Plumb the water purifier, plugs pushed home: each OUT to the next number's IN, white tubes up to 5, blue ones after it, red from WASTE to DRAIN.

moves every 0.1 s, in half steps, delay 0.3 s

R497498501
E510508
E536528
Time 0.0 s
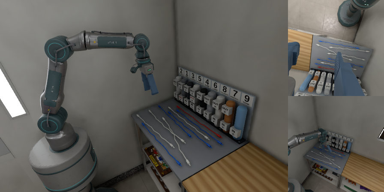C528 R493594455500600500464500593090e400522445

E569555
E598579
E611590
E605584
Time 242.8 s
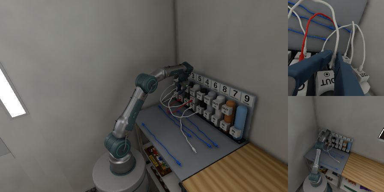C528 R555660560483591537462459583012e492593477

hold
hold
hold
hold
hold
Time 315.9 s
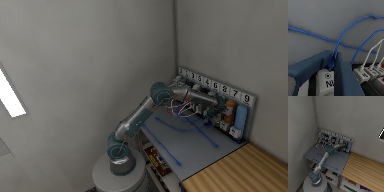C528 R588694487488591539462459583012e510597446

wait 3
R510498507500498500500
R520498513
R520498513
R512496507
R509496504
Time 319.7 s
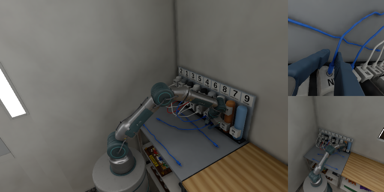C528 R592696489493591542461459582019e511599447

R500498500500502500487
hold
hold
hold
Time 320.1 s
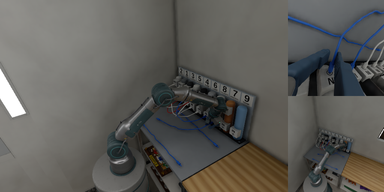C528 R592695489493591542461459582019e512599447

hold
hold
R499496502499500497497
hold
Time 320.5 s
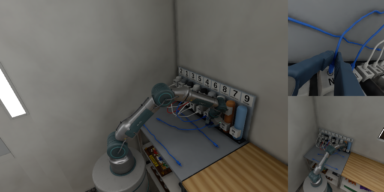C528 R592696489493591542462459583007e512599447

hold
hold
hold
hold
hold
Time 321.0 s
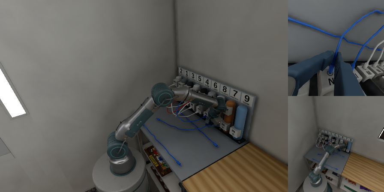C528 R592696489493591541462459583007e512599447

hold
R497494501497500507500
R497492501495500513500
R503494503495500511500
R510494506
R516496509
R520498510
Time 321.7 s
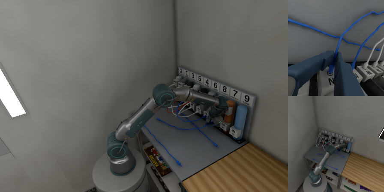C528 R592695489488591539464459584007e513601448

R525498513
R529498514
hold
hold
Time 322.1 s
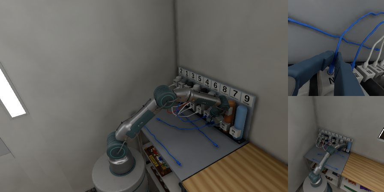C528 R593695489486591538465459584007e515604448

hold
hold
R523496512
hold
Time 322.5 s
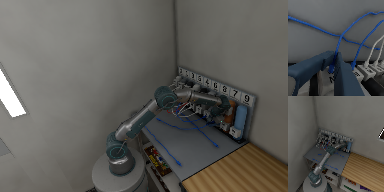C528 R594695490485591538465459584007e517605449

hold
R510498506
R497498501
R496496500
R496496500
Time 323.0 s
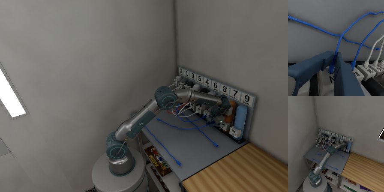C528 R594695490485591538465459584007e517606449

hold
R496496500
hold
hold
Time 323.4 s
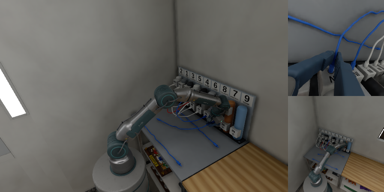C528 R594695490487591539465459584007e515603448

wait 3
R496496500500500500514
R497496501
hold
hold
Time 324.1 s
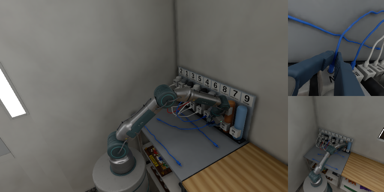C528 R594695490487591539464459584007e515603448

R499492497
R496486494
R490472487
R482462480
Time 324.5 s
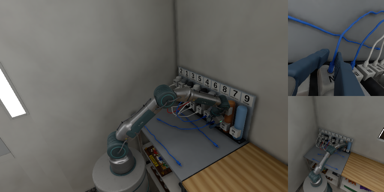C528 R594695490487591539464459584021e515603448

R475450472500502500500
R469442465500508500500
R471434465498520499500
R479434466496534500500
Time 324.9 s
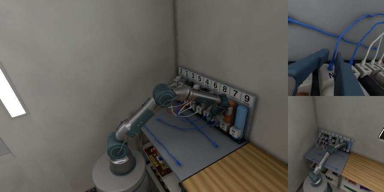C528 R592690487487591539464459584021e512600447

R488448466496548501500
R492464465494558500500
R493478467494562501500
R495484466494564502500
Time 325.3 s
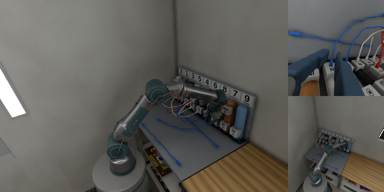C528 R587678480493592539477460589021e502590442

R495488464494564502500
R495486462494564503500
R492488463495564504500
R493488461495564504500
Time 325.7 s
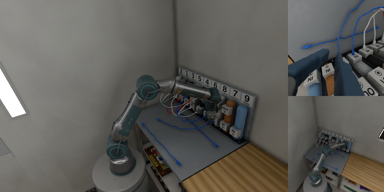C528 R586673473509593536518463591021e492582440

R492486460496560505500
R491486459496552505500
R491488464497538503500
R494490474499522502500
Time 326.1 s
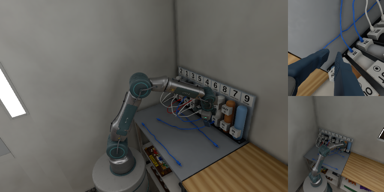C528 R585671464521594526558467574021e484577438

R495492486500510500500
hold
hold
hold
